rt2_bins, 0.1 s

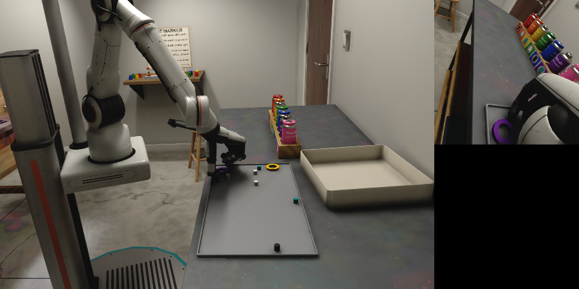R 423 -212 8, 3 2 -100, 77 64 4, 28, tips 23 32 155, 23 101 156, 9 62 105, -14 57 94, -30 56 85. Base. Camera 142 -1244 517, 23 90 -36, 96 -27 -6

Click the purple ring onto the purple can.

0 128 128 126 128 128 128 202 128 128 128 128 128 128 128 128 128 128 128 128 128 128 128 128 128 128
